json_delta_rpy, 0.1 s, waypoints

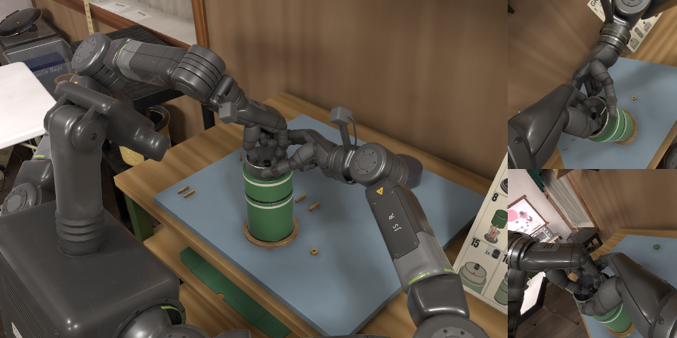R 442 -6 199, -58 72 -38, 78 63 -1, 71, tips 14 5 124, 24 91 125, 6 91 125, -10 43 56, -22 42 51. L 439 2 189, -1 0 -100, -91 40 1, 3, tips 19 -34 124, 16 -59 124, 6 -44 66, -10 -40 59, -21 -40 53. Base. Camera -84 -587 745, 52 62 -59, 74 -67 -6

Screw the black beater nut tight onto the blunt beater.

{"right": {"position": {"x": -0.2, "y": 0.0, "z": 0.5}, "rotation": {"roll": -0.3, "pitch": -0.5, "yaw": -0.2}, "grip": 0.77, "thumb": {"thumb_x": 0.0, "thumb_y": -1.1, "thumb_z": 0.0}, "index": {"index_x": 0.1, "index_y": 1.1, "index_z": 0.0}, "middle": {"middle_x": 0.0, "middle_y": 1.1, "middle_z": 0.1}, "ring": {"ring_x": -0.1, "ring_y": 0.3, "ring_z": -0.1}, "little": {"little_x": 0.3, "little_y": 0.0, "little_z": -0.1}}, "left": {"position": {"x": 0.3, "y": 0.6, "z": -0.2}, "rotation": {"roll": -0.1, "pitch": -0.1, "yaw": 0.3}, "grip": 0.04, "thumb": {"thumb_x": 0.1, "thumb_y": 1.4, "thumb_z": 0.0}, "index": {"index_x": -0.4, "index_y": -0.5, "index_z": -0.8}, "middle": {"middle_x": 0.0, "middle_y": 0.0, "middle_z": 0.1}, "ring": {"ring_x": -0.2, "ring_y": -0.1, "ring_z": -0.6}, "little": {"little_x": 0.0, "little_y": -0.1, "little_z": 0.4}}, "base": {"forward": -0.2, "left": -0.1, "turn_left": 0.0}}
